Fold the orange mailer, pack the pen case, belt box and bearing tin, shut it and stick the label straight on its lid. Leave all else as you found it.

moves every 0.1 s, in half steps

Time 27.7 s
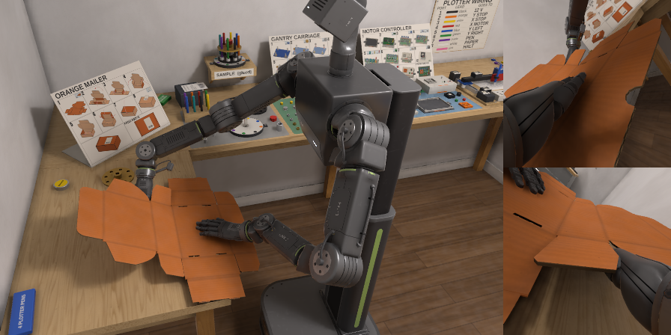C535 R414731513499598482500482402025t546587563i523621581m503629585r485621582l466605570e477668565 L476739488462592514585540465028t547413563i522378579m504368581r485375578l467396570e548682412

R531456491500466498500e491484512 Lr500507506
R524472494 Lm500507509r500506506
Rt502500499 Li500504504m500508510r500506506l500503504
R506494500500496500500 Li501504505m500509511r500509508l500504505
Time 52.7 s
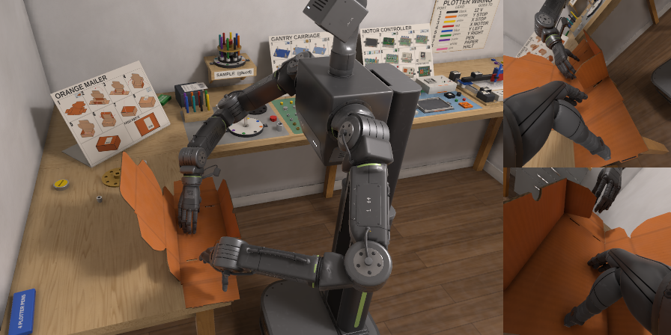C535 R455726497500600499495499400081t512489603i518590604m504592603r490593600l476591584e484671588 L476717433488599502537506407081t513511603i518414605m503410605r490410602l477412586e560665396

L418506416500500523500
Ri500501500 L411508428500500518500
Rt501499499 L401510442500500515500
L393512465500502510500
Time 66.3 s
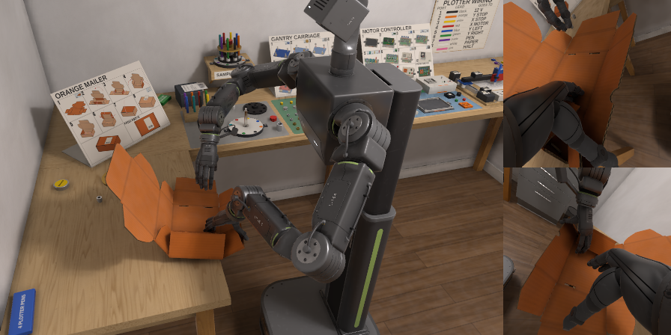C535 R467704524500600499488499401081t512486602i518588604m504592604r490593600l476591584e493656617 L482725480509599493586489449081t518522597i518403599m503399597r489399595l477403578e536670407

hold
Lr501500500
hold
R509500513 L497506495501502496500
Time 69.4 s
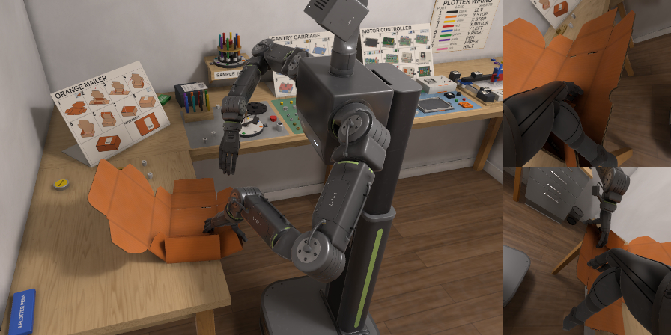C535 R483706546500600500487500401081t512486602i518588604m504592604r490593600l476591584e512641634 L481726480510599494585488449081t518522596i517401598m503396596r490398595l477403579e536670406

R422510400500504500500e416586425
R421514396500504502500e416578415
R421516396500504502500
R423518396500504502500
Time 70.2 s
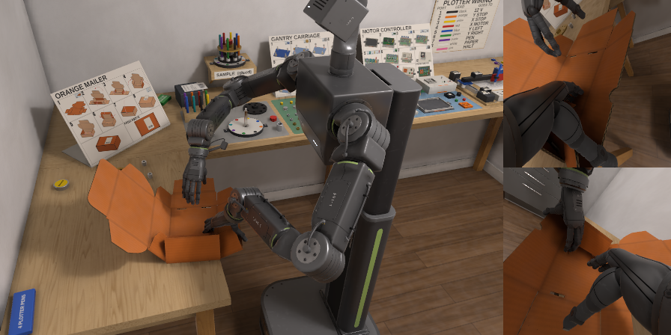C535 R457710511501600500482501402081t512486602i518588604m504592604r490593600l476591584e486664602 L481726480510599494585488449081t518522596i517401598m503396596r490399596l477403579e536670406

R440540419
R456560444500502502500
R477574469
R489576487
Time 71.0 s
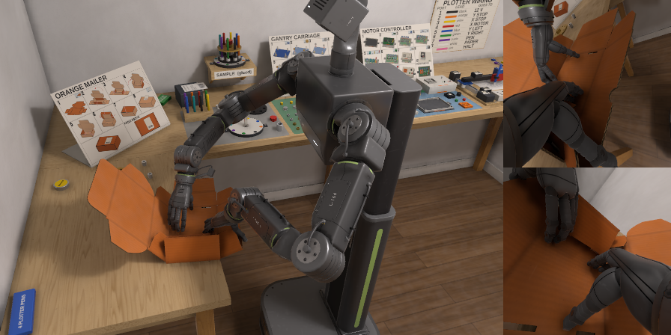C535 R448726499499600499480499402081t512486602i518589604m504592603r490593600l476591584e484672587 L481726480511599494585488449081t517521597i517401598m503396596r490400597l477403579e536670406

Ri500505498 L502476500
Ri500505497 L501462502
Rt500501500i500506497 L503444505t498496502i500501501m500501501l500503503
Ri500504497m498501502 L506428508t499497502m500501501r500499499l500497498
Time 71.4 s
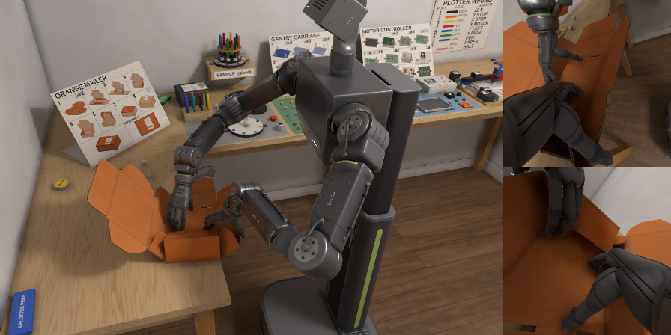C535 R447726499499600498480498402081t513486602i517591604m505592603r490593600l476591584e484672587 L482720480512599493585486449081t513516599i517403599m503399598r490401597l476405580e534668406

Rt500502499i501504496 L506416508t499505498i501496499m500500501r500498499
Ri500502498 L506412508t500506497i501496498e469456490
Ri500500499m497501502 L503406505l500498498e458434487
Ri500499501 L500400502i500499499e453414482
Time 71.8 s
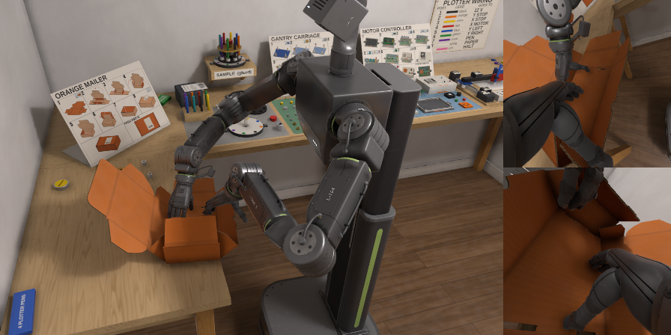C535 R447726499499600498480497402081t513487601i518593601m504592603r490593600l476591584e484672588 L483705481513599493585486449081t513521597i518400598m503399599r490399596l477402578e530661404

Rt500501501 L500394502l500500499e453400482
L498398500e458392485
L500428500e474420489
Rm496502501
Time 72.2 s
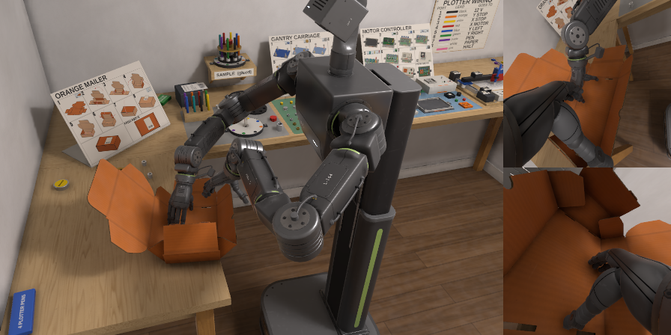C535 R447726499499600497480497402081t513487601i518592603m504592604r490593600l476591584e484672588 L483688482512599493585486449081t513521597i518399597m503399599r490399596l477404579e523645401

L500490498
hold
hold
hold
Rt501500501
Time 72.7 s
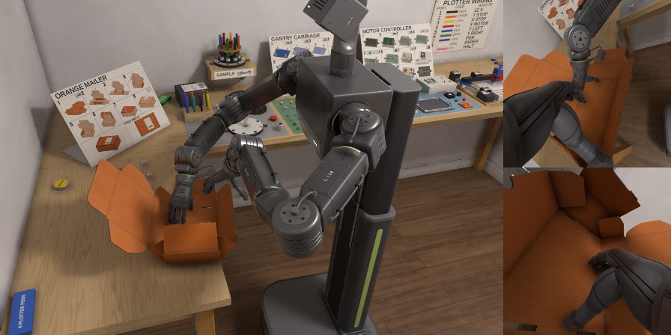C535 R447726499499600497481497402081t512487602i518592603m504592604r490593600l476591584e484672588 L483687482513599493585485449081t513521597i518399597m503399599r490399596l477404579e522643401

hold
Rm496503501 L499500498
Rm496503501
hold
Rt501499499
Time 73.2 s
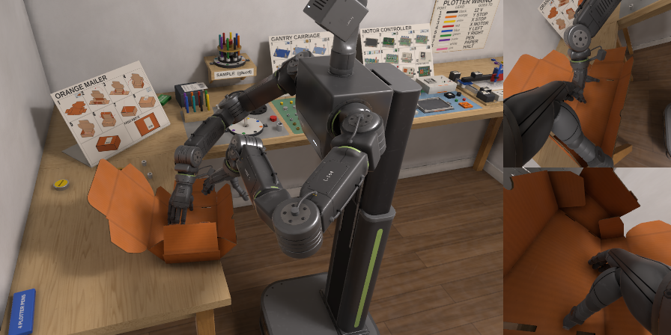C535 R448726499499600498481497402081t513487602i518592603m504592604r490593600l476591584e484672588 L483687481513599493585485449081t513521597i518399597m503399599r490399596l477403579e523643401

hold
hold
L495542503501496504500e500506502
Rm495504500 L490584508504490507500e502528507
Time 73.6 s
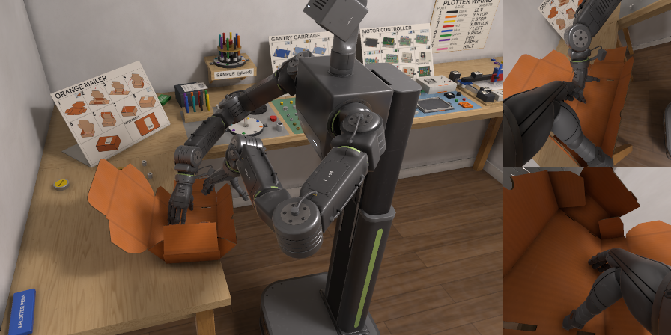C535 R448726499499600497481497402081t513487602i518592603m504592604r490593600l476591584e484672588 L482688482512599493585486449081t513521597i518399597m503399599r490399596l477403579e523643401

L487618509505486512500e507552512
L485624511505486512500e516578516
L487616509504488507500
Rm498500501 L490604508501490502500
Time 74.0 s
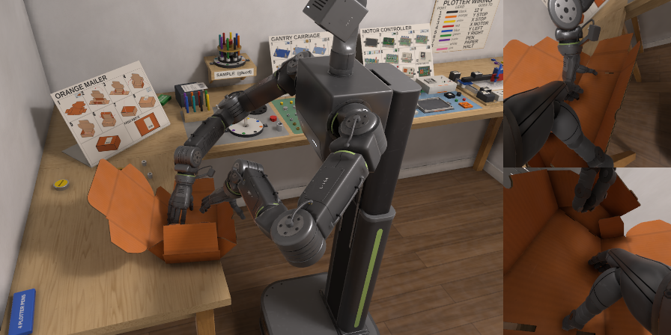C535 R447726499499600498481498402081t513486601i518592603m501596603r490593600l476591584e484672588 L480708483508600497589492456081t513521597i518399597m503399599r490399596l477403579e524654404

Rt500501500 L492584506497494495500
Rt499501500m500498501 L493564504495498488500
Rm500497501 L487534501495500488500
R501514502m501496502 L482510500
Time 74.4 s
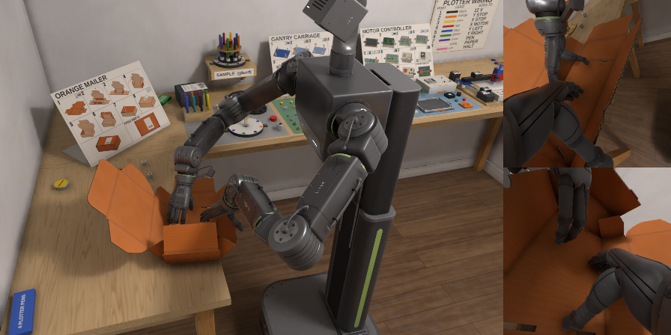C535 R447726499499600498480498402081t513486601i518592603m501597603r490593600l476591584e484672587 L478720484513599495590487458081t513521597i518399597m503399599r490399596l477403578e523660408

Rt499501501m501495502 L476492496499502498500
Rt499502501m501494503 L475486494500506500500
Rm502494503 L474486489500514500500t499500500
Rm502493502 L474488487500520500500
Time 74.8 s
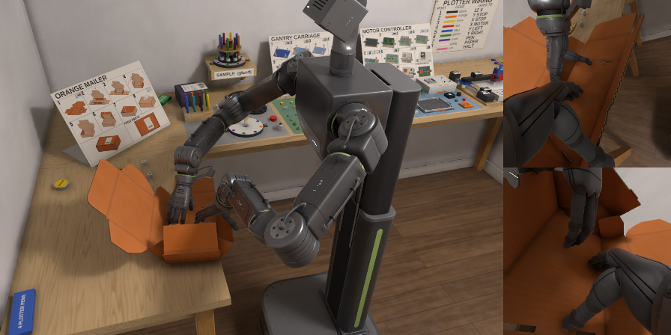C535 R447726499499600498480498402081t513486602i518592603m501596603r490593600l476591584e484672587 L474719483514599494588485455081t515522597i518399597m503399599r490399596l477403578e521658408

Rt499501500m503492502 L473492483500528500500
L476502480502532500500t495500501
Rm503491503 L485516484502526500500
Rm503490503 L496526491502516500500t494499501
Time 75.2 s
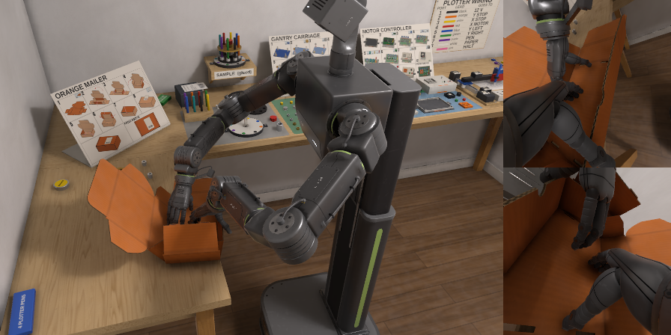C535 R447726499499600498480498402081t513486601i518592603m502596603r490593600l476591584e484672587 L470718481513599492580485442081t514523597i518399597m503399599r490399596l477403578e520654407

Rt498502500m503489503 L507532498t494498500
L510532500t497499500
Rt498502501m503488503 L514532501500498500500e505514503
Rm503487503 L514532503501494502500e505514503
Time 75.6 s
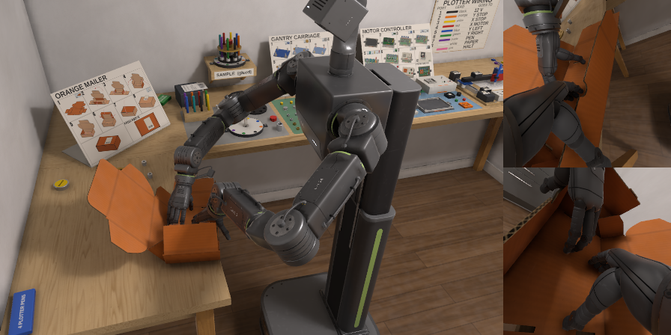C535 R447726499499600498480498402081t513486601i518592603m502596603r490593600l476591584e484672587 L472723480512599491578485440081t510522597i518399597m503399599r490399596l477403578e521656407

Rt498502501 L512526503e505512503
Rm504487504 L510522502500496500500
R507514506505496497500m504486504 L510520502499496498500t500500499
R507514506505494497500t497502501 L511518505499494496500
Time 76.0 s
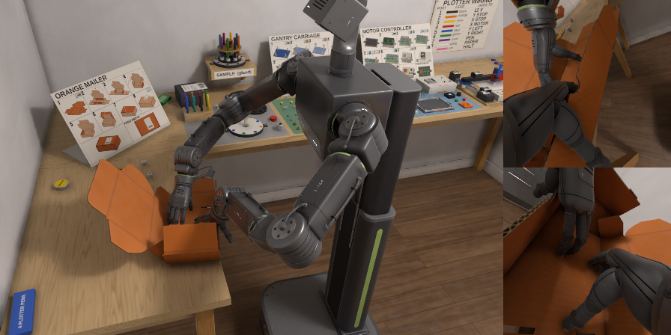C535 R447726499499600498480498402081t512486601i518592603m503594604r490593600l476591584e484672587 L473726481510599493581488442081t510522597i518399597m502398597r490399596l477403578e522658407

R509516504505490497500m504486503 L514516510499492496500t502500499m502502502
R511516505505486497500 L519514513498488493500t503500500
R513516505505484497500t499502500 L523514516496486493500t503500500m504503503
R515516508507484498500 L523512516496486493500t503500500m504505504
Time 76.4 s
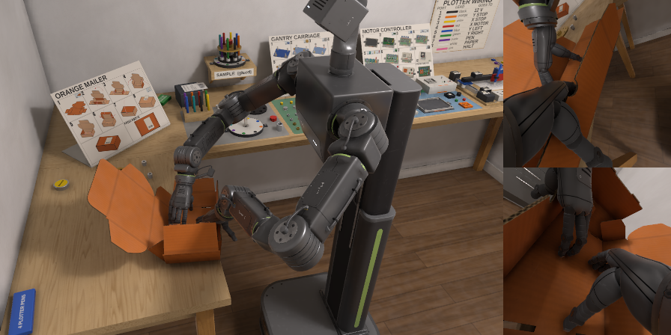C535 R448726498499600497485497401081t512486602i518592603m503591604r490593600l476591584e484672588 L475726482510599494585489448081t512522596i517399597m501395595r490399596l477403578e524660408

R515516508507486498500 L521512516498490493500m505507505
R513516505507488498500 L517510513498494491500m505509506
Rm504491503 L514510510498498491500t501500500i500501500m506511506
Lm506512506
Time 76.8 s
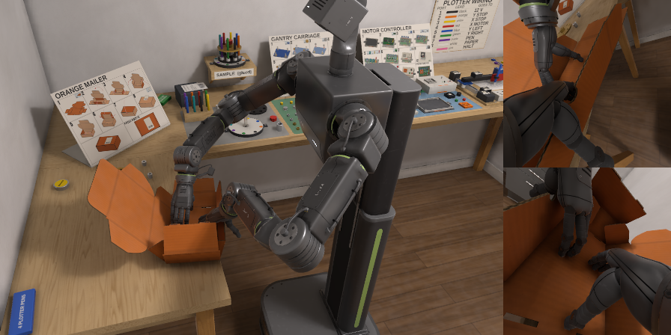C535 R449726499498600497491497400081t511487602i518592603m504589604r490593600l476591584e484671588 L477726484510599495588489453081t514522596i517399597m501392596r490399596l477403578e524662409

Rt501500500m503493502 Li501501500m507514506
Rm502494502 L506512501m507515506
Rm502495502 Lm506516506
Rm501496502 L504512499m505516506
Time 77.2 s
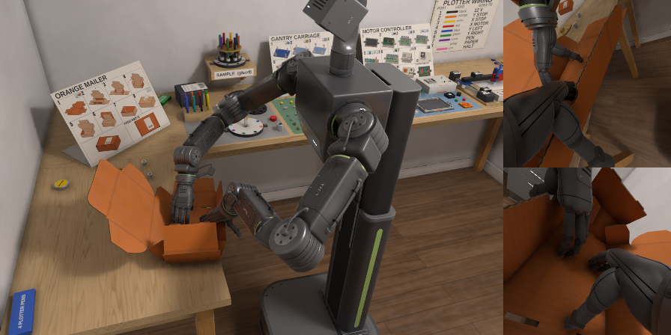C535 R449726499499600497492497400081t511487602i518592603m505589604r490593600l476591584e484671588 L477726485510599495588489453081t515522596i518400597m504395597r490399596l477403578e524663409

Rt502500500m501497502 L501510496496506491500i499500500m504516506
L496508491496510491500t499501500m503516506
Rm501498502 L493506488496512493500m502515506
Rt502499500 L489506485498514493500
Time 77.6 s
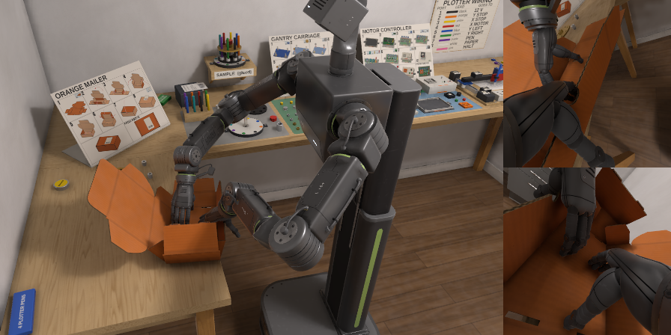C535 R449726499499600497492497400081t512487602i518592603m505590604r490593600l476591584e484671588 L476725484510599494586489450081t514522596i518400597m507401599r490399596l477403578e524661408

Rm500499502 L488506483498514493500t498500501m501511505
L488508483498512493500t498500501i500499500m500509504
Rm500499501 L489514485498510493500m499506503
R504510501m500499501 L491520487498506493500t497499500m497504502
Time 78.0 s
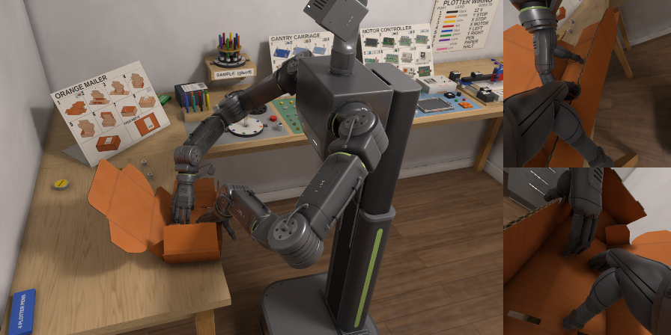C535 R450726499499600497492497400081t513486602i518592603m504591604r490593600l476591584e484671588 L474725482510599493581488443081t512523597i519400598m509406601r490399596l477403578e523659407

R504476501t501500500m500500501 L495522488t498499500m496502502
R502452500m501500501e482474508 L497520489m495499502
R499502498500500500500 L499500498500500500500m494497502
Rt499500500m500501499 Lm493496501
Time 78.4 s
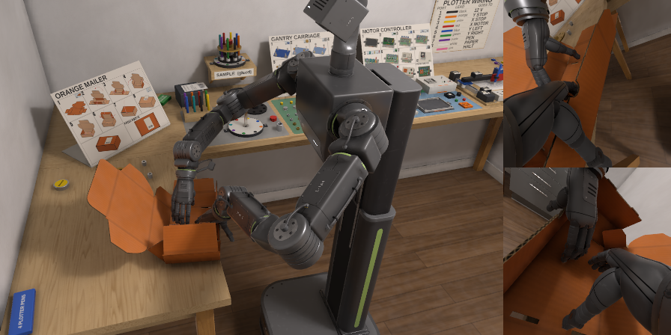C535 R450722499499600499492499400081t514486602i518592603m504591605r490593600l476591584e482669588 L473725482509599494580490441081t511522597i519400598m508406601r490399596l477403578e523659407

Rm499502499 Lt500500499m494496500
Lm494496499
Rm500501499 Lt501500499m495496499
Lm497496499
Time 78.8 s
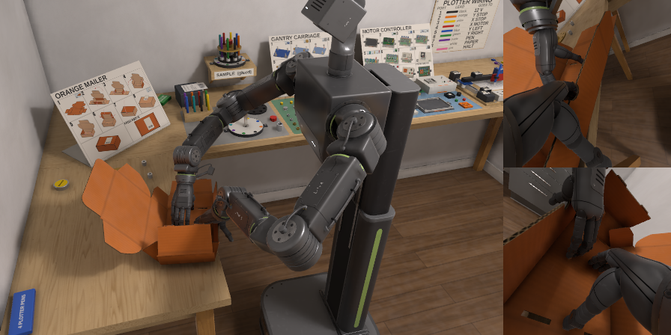C535 R450726499499600498492498400081t513486602i518592603m503593604r490593600l476591584e483671588 L473725482509599494580490441081t511521597i518400597m501401600r490399596l477403578e523659407

Lt502500500m499497498
R501502502 L502504500499500498500m499498498
R505510505502498499500 L503512497495498495500t502501500m501499499
R510502509504498499500 L505516495493498494500m502500499
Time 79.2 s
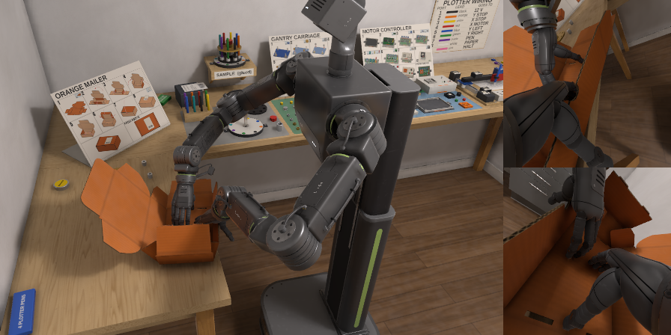C535 R450726499499600498492498400081t513486602i518592603m503593603r490593600l476591584e483671588 L473725482510599494580488441081t513522597i518400597m500398598r489399596l477403578e523659407

R509466506 L505516495
R507424506m501498501 Lm503502501
R504392509 Lm503503503
R513392524 Lt499500500m503504503
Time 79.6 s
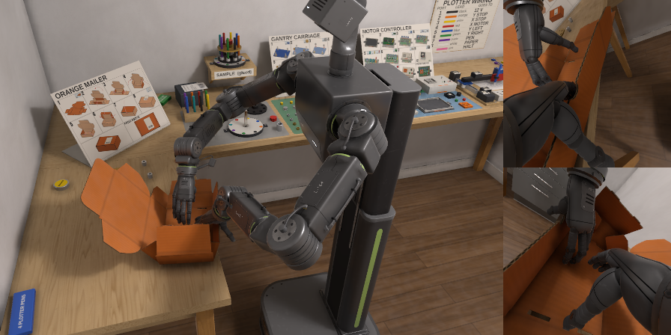C535 R451716500499600500493500400081t512486602i518592603m504593604r490593600l476591584e482667591 L473726481509599492581488442081t514522596i518399597m502396596r490399596l477403578e523659407

R531420557500502498500 Lm503505504
R548450588500504498500
R561476612500504498500 Lt499499501i499501500m503506505
R565486619500504498500
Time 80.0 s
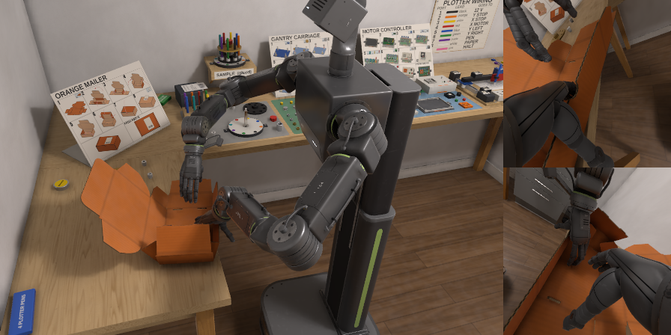C535 R458705513499600500491500400081t512486602i518592603m504592604r490593600l476591584e486661605 L473726481509599493581488442081t513522597i518400597m503397596r490399596l477403578e523659407

R565492619500504498500 Lm503506505
R567496618500506498500 Lm503507505
R567502618500506498500 Li500499500
R572510615500506498500 Lm503507505
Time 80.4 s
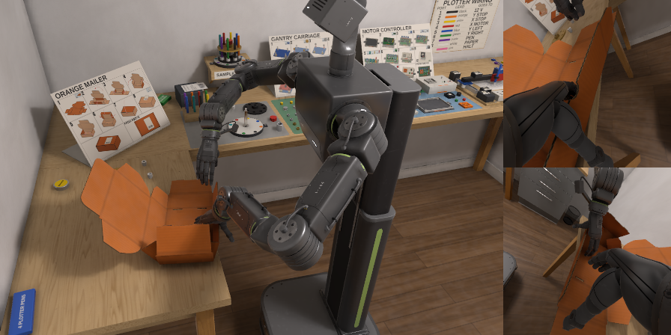C535 R469704533499600500488500401081t512486602i518592603m504592604r490593600l476591584e500652624 L473726481509599493581489442081t513522597i517400597m503397598r490399596l477403578e523659407

R575526605500508498500 Lm503508504
R579546590500508498500 Lt500500499m503508504
R578574561500510498500
R568582532502510499500 Lm503508504
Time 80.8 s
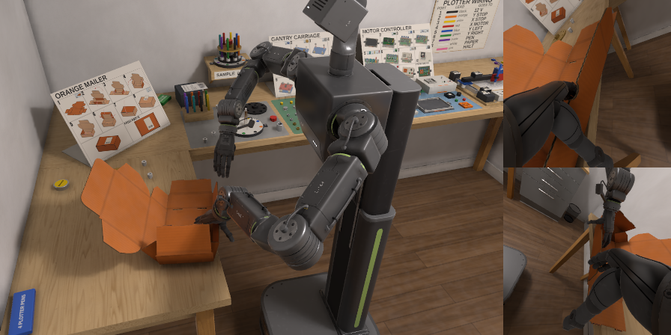C535 R482711549500600500483500401081t512486602i518592603m504592604r490593600l476591584e513641635 L473726481508599493581489442081t513521597i517399597m503398598r490399596l477403578e523659407

R545562511500508498500 Lm503509504
R522530501500504500500 Lt500501500
hold
hold
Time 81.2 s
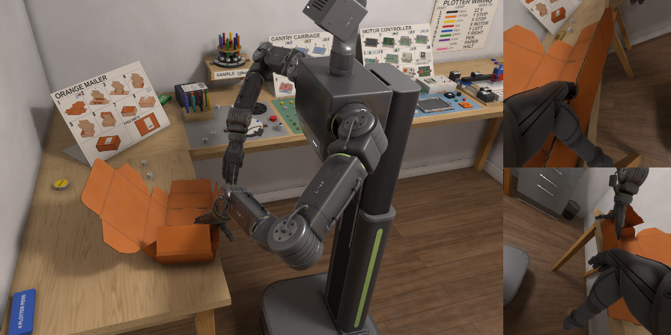C535 R487719550500600500480500402081t512486602i518592603m504592604r490593600l476591584e515643635 L473726481508599493581489442081t513522597i517399597m503398598r490399596l477403578e523659407

Lm504509504
R500502494t500503502i500497502m500498502r500498502l500497502
R500506477500502500500t500508502i500496501m500498500
R498512458t500501500i500499500m500499500r500500501l500498501 Lm504510504
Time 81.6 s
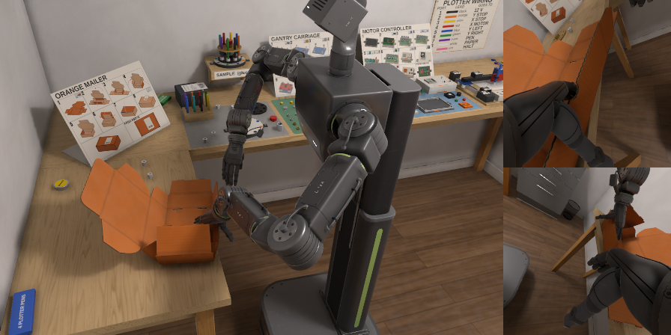C535 R487719548500600500479500402081t513491603i518589604m504591604r490591602l476588586e515644635 L473726481508599493581489442081t513522597i517399597m503398598r490399596l477403578e523659407

R497514446t500506502i500497501m500497500r500499500 Lt499500500
R490512448t500518503i500491502m500494501 Lm504510505
R474502471502498500500t501535502i499482504m500490502
R454492493502494500500t500495499i500502500m500501501r500499500l500498501
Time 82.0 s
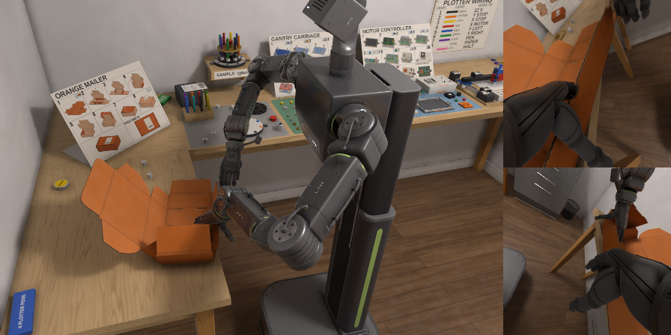C535 R484721541500600500479500402055t513512606i517577607m504584606r490591602l476588585e511652630 L473726481508599493581489442081t512522597i517399597m503398598r490399596l477403578e523659407

R440484501500490500500t500483497i500509498m500505500l500499501 Lt500499500m503511505
R435482496500488500500
R435480486500488500500
R438482474500488500500l500501499e458510469
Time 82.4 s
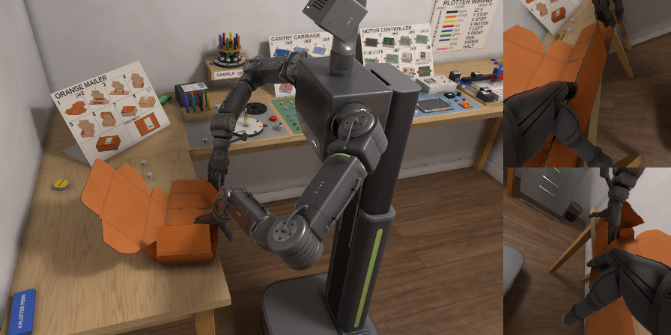C535 R474718540500600501486501401081t512490603i517587605m504590605r490590602l477587586e506653628 L473725481508599493581489442081t512521597i517399597m503398598r490399596l477403578e523659407

R440484467500490500500l499502499 Lm503511504
R442486461500490502500 Lt500501500
R445490457500492502500l498503498 Lm503512504
R450492454500492502500l498503498
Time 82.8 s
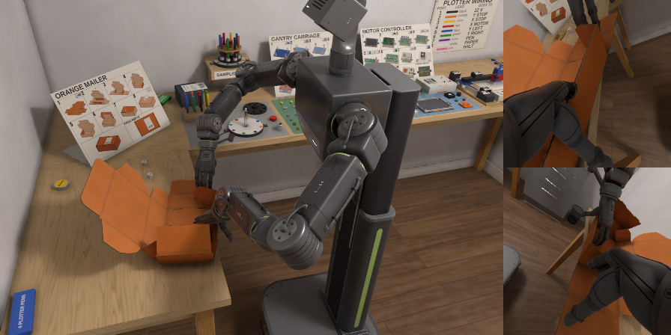C535 R463716534500600500492500400081t512489603i517587605m504589605r490590602l476588586e499656621 L473726481508599493581489442081t512522597i517399597m503399598r490399596l477403578e523659407

R457494448500490500500r500501500l500501499
R469498443500488500500l500501499
R487502437500488500500
R510506436500488502500m499502499
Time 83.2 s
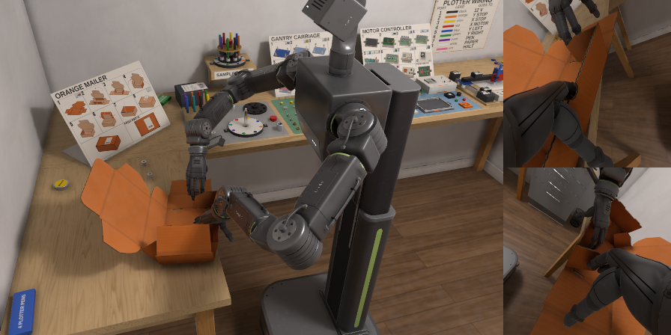C535 R458716524500600500499500400081t513489603i517586605m504590605r490591602l477586587e492660612 L473726481508599493581489442081t512522597i517399597m503399598r490399596l477403578e523659407

R531510444
R540512454i500505498m499500500
R532508473500498500500i501505498m500499500 Lm503512505
R517504488i501506498
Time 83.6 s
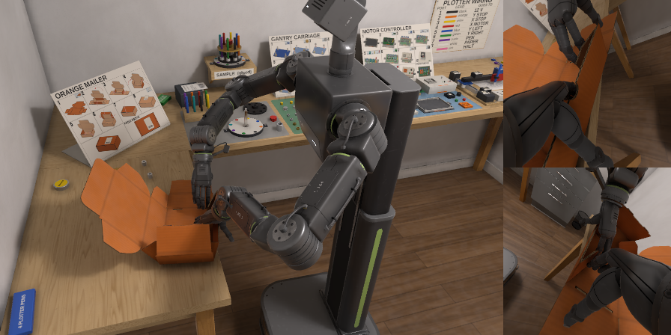C535 R464718517500600500502500400081t513489603i517586605m503590605r490591602l477586587e490664607 L473726481508599493581489442081t513522597i517399597m503398598r490399596l477403578e523659407

Ri501506498 Lt500499500
Ri501506498
hold
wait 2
R504500501
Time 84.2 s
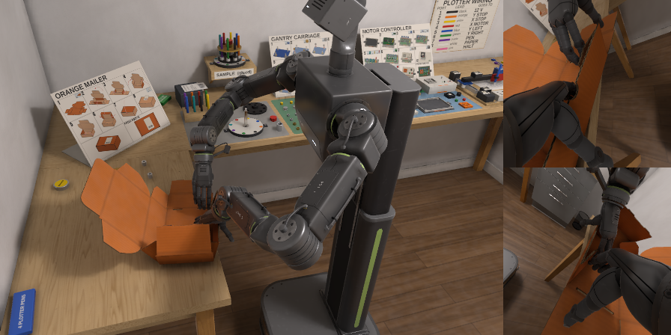C535 R464718517500600500502500400081t513489603i517592603m503590605r490591602l477586587e490664607 L473726481508599493581489442081t513521597i517399597m503398598r490399596l477403578e523659407

Ri501500500 Lt500501500m504513505
R506500501i501499500
Lm504513506
Ri501499501
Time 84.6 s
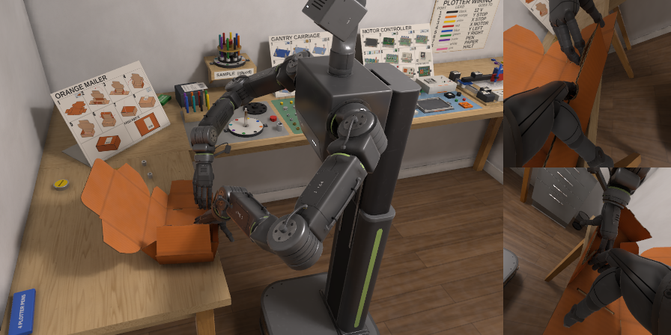C535 R465718517500600500502500400081t513489603i518591603m503590605r490591602l477586587e490664607 L473726481508599493581489442081t513522597i517399597m503398598r490399596l477403578e523659407

Ri501499501 Lm503514506
Ri501498501
hold
R492496508
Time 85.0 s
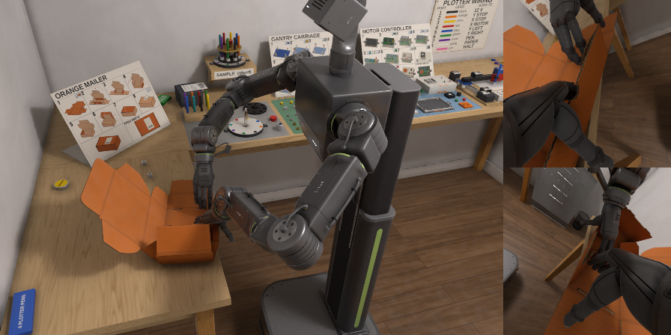C535 R465718517500600500502500400081t513489603i518590604m503590605r490591602l477586587e490664607 L473725481508599493581489442081t513522597i517399597m503398599r490399596l477403578e523659407

R471490526500502500500
R462486546500506500500 Lm503514504
R469486566500510500500i500499500
R494490573500514500500
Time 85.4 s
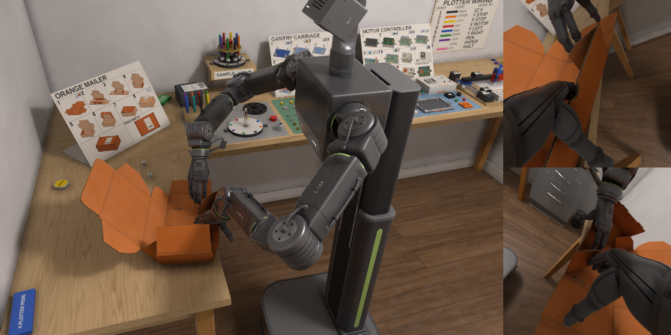C535 R460716523500600500499500400081t513489603i518589604m503590605r490591602l477586587e491661611 L473726481508599493581489442081t513522597i517399597m503399598r490399596l477403578e523659407

R523496572500514500500i499500500
R523502565499512504500 Lt499499500
R480504563495506511500
R435506562494502517500
